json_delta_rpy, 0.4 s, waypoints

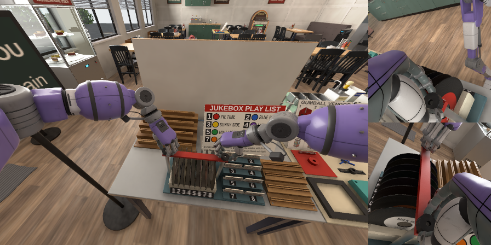R 427 -125 216, 0 -1 -100, 33 94 -1, 26, tips 15 27 124, 21 68 125, 4 67 124, -13 63 122. L 427 116 216, 0 -1 -100, 57 82 0, 25, tips 18 -26 124, 21 -66 125, 4 -66 125, -12 -61 122. Base. Head 6 42. Camera 142 10 639, 74 8 -67, 11 -99 0

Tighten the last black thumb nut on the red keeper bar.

{"right": {"position": {"x": -0.4, "y": 0.8, "z": 0.2}, "rotation": {"roll": 0.4, "pitch": 0.1, "yaw": -31.8}, "grip": 0.12, "thumb": {"thumb_x": 0.9, "thumb_y": 11.2, "thumb_z": -2.7}, "index": {"index_x": -0.6, "index_y": -8.2, "index_z": -2.0}, "middle": {"middle_x": 0.1, "middle_y": -1.0, "middle_z": -0.3}, "ring": {"ring_x": 0.0, "ring_y": 0.7, "ring_z": 0.0}}, "left": {"position": {"x": 0.5, "y": -1.6, "z": 0.7}, "rotation": {"roll": 0.7, "pitch": 0.2, "yaw": -32.8}, "grip": 0.11, "thumb": {"thumb_x": -3.1, "thumb_y": -12.2, "thumb_z": -3.0}, "index": {"index_x": 0.0, "index_y": 7.3, "index_z": -1.8}, "middle": {"middle_x": 0.2, "middle_y": 2.0, "middle_z": -1.1}, "ring": {"ring_x": 0.0, "ring_y": -0.6, "ring_z": 0.0}}, "base": {"forward": 0.1, "left": -0.2, "turn_left": 0.0}, "head": {"pan": -0.1, "tilt": -0.1}}
